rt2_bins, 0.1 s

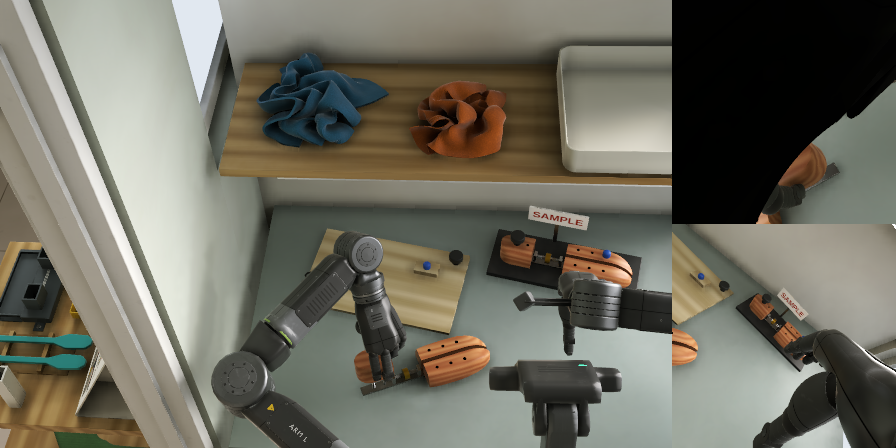R 435 -44 233, 0 0 -100, 100 0 0, 96, tips 15 -12 123, 21 106 124, 4 106 125, -13 107 122, -28 104 102. L 410 288 102, -1 0 -100, 91 40 -1, 47, tips 15 -14 124, 24 -76 125, 7 -76 125, -10 -43 55, -22 -42 51. Base. Camera -465 142 1580, 62 13 -77, 11 -99 -8

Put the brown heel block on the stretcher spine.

0 128 128 128 128 128 128 0 128 128 128 128 128 128 128 128 128 128 128 128 128 128 128 128 129 124 128 128 128 170 128 128 128 128 128 128 128 128 128 128 128 128 128 128 128 128 128 128
